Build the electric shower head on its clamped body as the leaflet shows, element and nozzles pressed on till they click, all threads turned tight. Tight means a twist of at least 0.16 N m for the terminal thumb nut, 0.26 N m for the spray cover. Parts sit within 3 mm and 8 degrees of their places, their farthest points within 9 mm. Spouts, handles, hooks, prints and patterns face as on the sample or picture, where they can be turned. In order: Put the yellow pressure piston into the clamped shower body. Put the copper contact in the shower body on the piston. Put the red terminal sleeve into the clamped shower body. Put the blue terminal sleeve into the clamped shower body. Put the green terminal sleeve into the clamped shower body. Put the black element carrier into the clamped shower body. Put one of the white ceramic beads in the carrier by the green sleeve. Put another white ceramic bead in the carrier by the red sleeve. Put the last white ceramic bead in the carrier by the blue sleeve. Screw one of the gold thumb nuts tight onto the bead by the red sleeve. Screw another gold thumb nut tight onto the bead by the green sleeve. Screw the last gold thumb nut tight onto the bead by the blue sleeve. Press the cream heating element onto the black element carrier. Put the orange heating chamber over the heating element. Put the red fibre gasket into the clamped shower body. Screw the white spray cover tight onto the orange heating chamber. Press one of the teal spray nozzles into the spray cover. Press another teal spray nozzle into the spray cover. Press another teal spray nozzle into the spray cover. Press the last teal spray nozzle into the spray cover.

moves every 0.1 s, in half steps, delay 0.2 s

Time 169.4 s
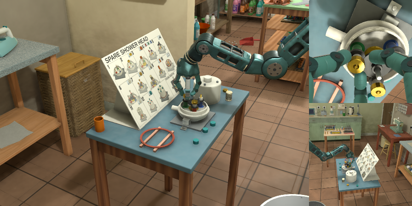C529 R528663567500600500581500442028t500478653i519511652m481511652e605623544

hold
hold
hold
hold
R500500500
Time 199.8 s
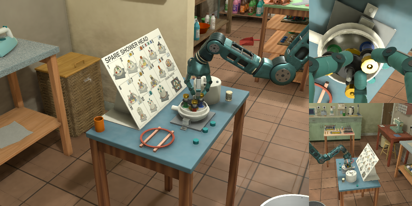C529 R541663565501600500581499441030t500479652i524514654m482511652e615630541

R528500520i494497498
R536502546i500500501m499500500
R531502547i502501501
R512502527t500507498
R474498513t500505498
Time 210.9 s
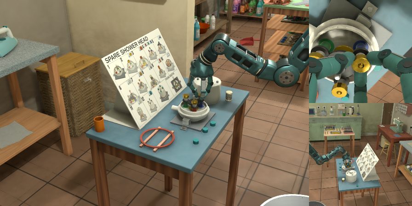C529 R543664567500600500583500445017t500483652i516509652m487508651e617631542

R502498501503542499500t500530481i463479469m534481471
Ri462479469
R503498499m533481472
hold
R503498499500502500500
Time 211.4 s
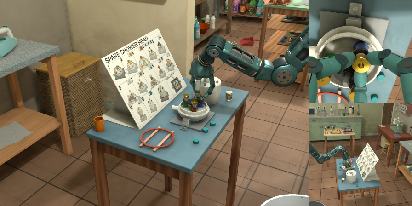C529 R543665567500600501558500419016t500483652i516509652m487507651e614629541

R503498499498518499500
R503498499498534499500
R503498499500528500500
hold
hold
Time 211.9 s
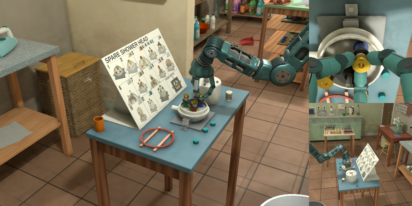C529 R543665567500600500544500410016t500483652i516509652m487507651e612628540

R503498499500502500500t500524486i468482477m528485479
Rt500510496i486493494m512494494
Rt500499500i500500501m500500501
Rt500499500i501500500m499500500
Rt500499499i501501499m499501499
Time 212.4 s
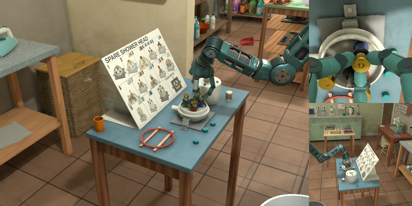C529 R543664567500600500543500410019t500482653i517510653m486508652e612628540

Rt500499499i501501499m499501499
Rt500496499i504502499m495503499
Rt500495500i504502500m494504500
hold
Rt500499500
R500500500500496500500
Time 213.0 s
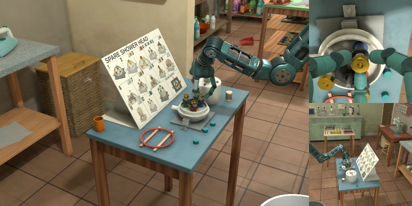C529 R543664567500600500543500410031t500476652i521512652m480511652e612628540

R500500500500466500500
R500500500500432500500
R500500500499414502500t500500501m500500501
R502500501499414502500
R499498502499444502500
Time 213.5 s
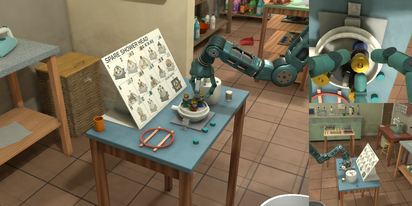C529 R543664567501600500570500428033t500475652i522512652m478512652e616630541

R499500502500478500500
R500500500
hold
hold
R500500500
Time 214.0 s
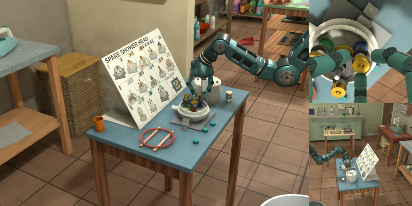C529 R543664567500600500590500456033t500475653i522512652m478512653e618631543

Rt500506500i496498500m505497500
hold
Rt500506500i496497500m505497500
Rt500506500i496497500m505497500
Rt500501500i499500500m505497500
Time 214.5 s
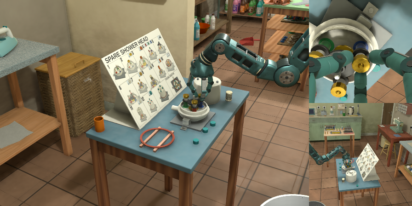C529 R543664567500600500590500455024t500480653i518511653m483510653e618631543

Rt500500499m506497500
Rt500513494i486492493m513492492
Rt500524488i474485484m524486483
R502500501500512500500t500526486i471483480m527485479
R503500499500538500500t500526486i470482479m528484479
R503500499500558500500t500528483i467481475m531482474
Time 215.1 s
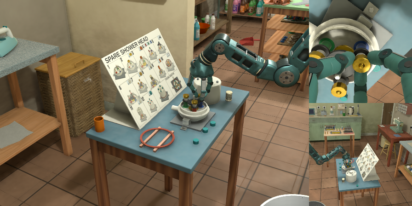C529 R543664567500600500588500453018t500483653i517510652m487508653e618631543

R501498498500566500500t500531480i465480472m534480470
R500498500500556500500t500532479i465480471m535480469
R499498502500530500500t500533479i467480473
Ri467480473m533480471
hold
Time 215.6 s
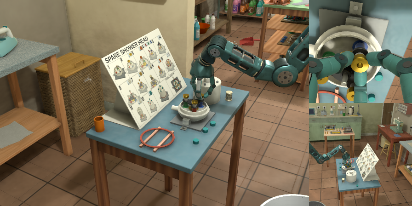C529 R543665566500600500559500419016t500482653i515508651m488507652e615630541

hold
R499498502501520498500
R499498502501538498500i467479473m533480471
R501498503500530500500i467479473m533480471
Ri467479473m533479471
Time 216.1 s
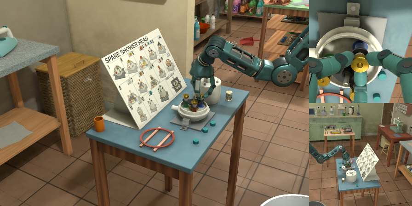C529 R543665566500600500548500412016t500482653i515508651m488507652e613629540

Ri467479473m533479471
Ri467479473m533479471
Rt500526485i474483481m526483480
Rt500509496i490494495m510494495
Rt500499500i501500500m499500500
Rt500499500
Rt500499500i501501500m499500500
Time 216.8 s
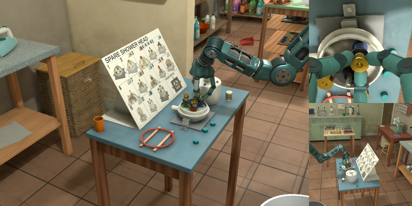C529 R543664566500600500544500410019t500480653i515509652m486508653e612628540

Rt500498500i501501500m500500499
R500500500t500495499i505503500m495503499
Ri506503500m494504499
Ri504502500
Ri501501500
R500500500500494500500t500501500
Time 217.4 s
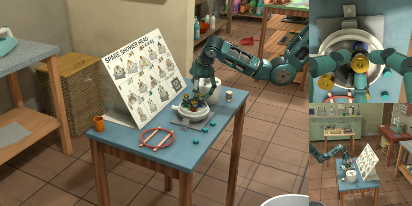C529 R543664567500600500543500410032t500475653i521512652m480512652e612628540

R500500500500464500500t500501500
R501500498500430500500
R501500498500414500500m501500500
R502500501500416500500
R499500502499446502500
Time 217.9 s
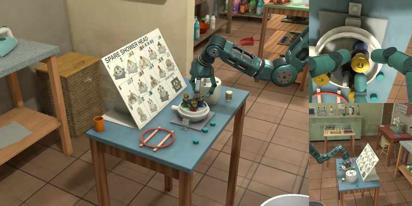C529 R543664567501600500571500430033t500475652i522513652m478513652e616630541

hold
R500500500500498500500
R500500500
Rt500503500i498499500m501499500
Rt500505500i496498500m503498500
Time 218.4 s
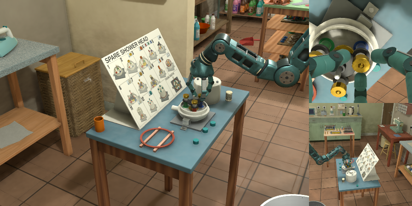C529 R543664567500600500590500456033t500475652i522513652m479512652e618631543

Rt500505500
Rt500505500i496498500m503498500
Rt500505500i496498500m503498500
Rt500500499m503498501
Rt500499500i501500500m503498501
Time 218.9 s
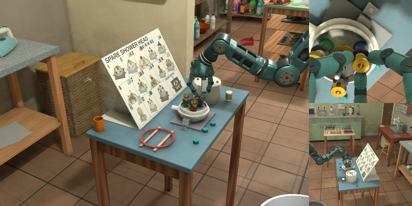C529 R543664567500600500589500455023t500481653i518510652m482510652e618631543

Rm504498500
Rt500501499i498499499m502499499
Rt500512494i484491492m515492491
Rt500520489i474485484m524486483
Rt500522488i472484481m526485481
R500498500500504500500t500520489
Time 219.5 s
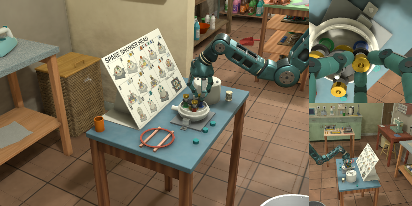C529 R543665567500600500589500455018t500482652i516509652m486508652e618631543

R502498501500526500500t500521489i471483480m527485481
R502498501500552500500t500520489i472484481m525485482
R502498501500564500500t500521488i471483480m526485481
R503498499500564500500t500524486i467481476m529483478
R503498499500542500500t500526484i464479471m532482474
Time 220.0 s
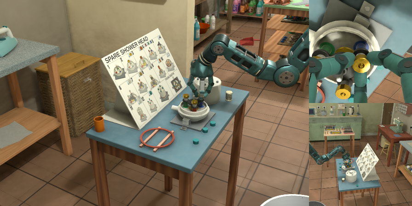C529 R543665567500600500576500435017t500483651i516509652m487507651e616630541

Rt500528483i463479469m533481473
Rt500527483
hold
R505498498500506500500
R505498498500522500500
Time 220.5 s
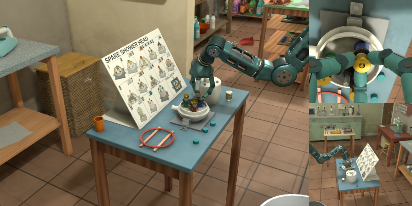C529 R543665567500600500559500419016t500484651i517510652m488507651e614629541

R504498500500536500500
R505498498500530500500
hold
hold
Rt500521489i470483479m526486482
